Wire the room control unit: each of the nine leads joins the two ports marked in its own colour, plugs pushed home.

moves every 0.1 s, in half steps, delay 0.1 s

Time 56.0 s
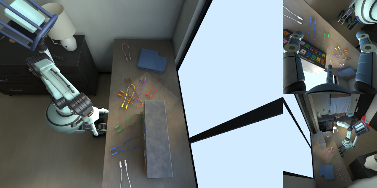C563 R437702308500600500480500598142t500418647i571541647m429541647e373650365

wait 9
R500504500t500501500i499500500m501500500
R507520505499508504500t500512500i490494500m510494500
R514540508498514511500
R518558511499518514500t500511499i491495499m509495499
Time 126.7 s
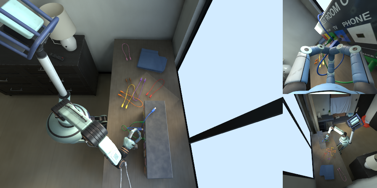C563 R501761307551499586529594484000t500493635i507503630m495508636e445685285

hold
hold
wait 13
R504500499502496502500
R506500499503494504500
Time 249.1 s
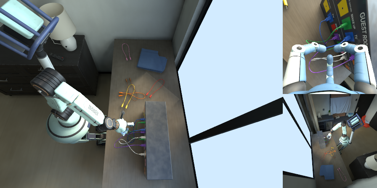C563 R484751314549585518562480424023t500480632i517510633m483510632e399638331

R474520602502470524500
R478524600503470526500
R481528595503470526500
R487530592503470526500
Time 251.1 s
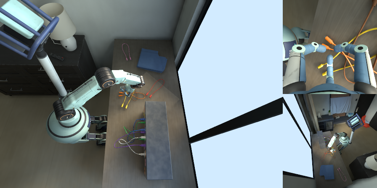C563 R468793403442582504581558494023t500480632i517510633m483510632e449683368

R496516501
hold
hold
hold
R487516505
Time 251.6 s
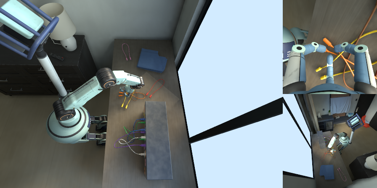C563 R468795403443582504582557494023t500480632i517510633m483510632e450684369

R473532509500502500500
R475532507
R484524503
R492516501
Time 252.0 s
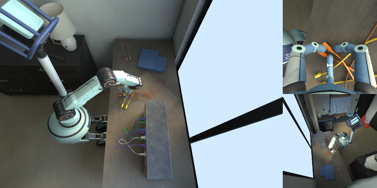C563 R463800404443582505581558493023t500480632i517510633m483510632e450686371

R496510501m500500501
R496510501i500501500
R496510501t500506500i496499500m503499502
Rt500505500
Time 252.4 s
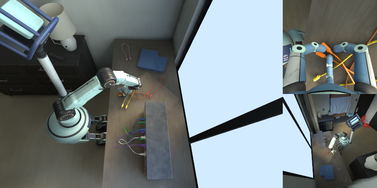C563 R463801404443582505582557493022t500480632i517508632m483508631e450685371

Rt500505500m504500501
Rt500501500i496499501m504500501
Rt500499501i496499501m504500501
Rt500499501i495499501m504500501
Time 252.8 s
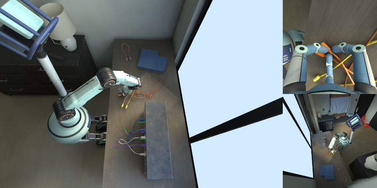C563 R463801404443582505582557493014t500485632i514506632m486506632e450686371

Ri495499500m504499501
Ri495499500m505499501
Ri495499500m500502501
R496508501i495498500m500502500
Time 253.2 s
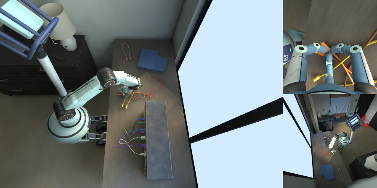C563 R463801404443582505582557493008t500484632i508504633m490504633e450686371

Ri499500499m502501499
Rt500503499i495498496m507498497
hold
R496502501
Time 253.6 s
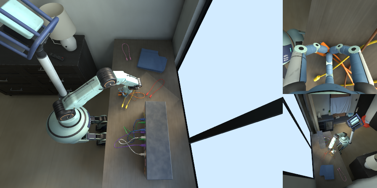C563 R463801404443582505582557493007t500484632i507503633m489504632e450686371

R496496501t500504498m507498496
R498488500i493497495m508498496
R500484500t500503499i492497494m509497495
R500480500t500503499i491497493m509497494
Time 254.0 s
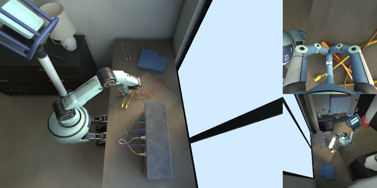C563 R463800404443582505582557493004t500488630i508502633m490503633e449684370

R500480500m509497494
R500482500t500502500i490497494m510497494
R500486500
R500492500
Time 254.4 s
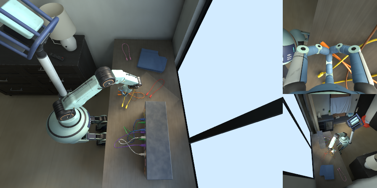C563 R463796404443582505582557493002t500490629i508502633m491502633e448682370

Rt500502500i489497493
hold
hold
R500466500500504498500t500503499i488496492m512496493
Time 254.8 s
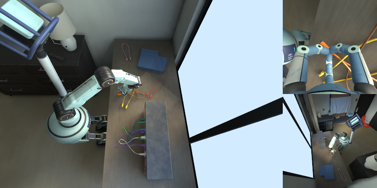C563 R463795404443582505582557493002t500491630i508502634m491502633e448682370

R498430498502508498500m512496492
R493400495501510496500
R488382492501510496500t500503498i487496491
R482374491502510498500t500504498i486495490m513495491
